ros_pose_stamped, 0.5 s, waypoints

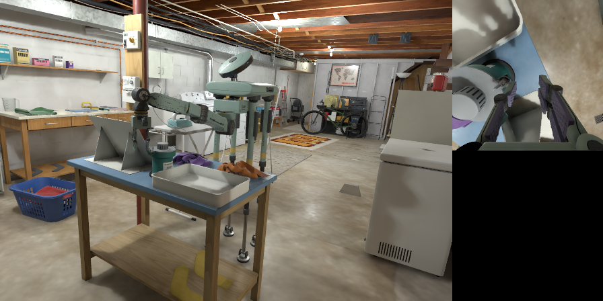R 906 -49 165, 0 -1 -100, 88 -48 0, 41. Base. Camera 1850 1000 478, -83 -50 -22, -53 85 5
pose: {position: {x: 0.9061, y: -0.0490, z: 0.1653}, orientation: {x: 0.861, y: 0.508, z: -0.002, w: 0.003}}
gripper: {position: 0.0414}
base: {forward: 0.0000, left: 0.0000, turn_left: 0.000}

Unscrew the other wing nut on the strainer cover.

pose: {position: {x: 0.8860, y: -0.0189, z: 0.1658}, orientation: {x: 0.900, y: 0.435, z: 0.000, w: 0.002}}
gripper: {position: 0.0413}
base: {forward: 0.0000, left: 0.0002, turn_left: 0.000}
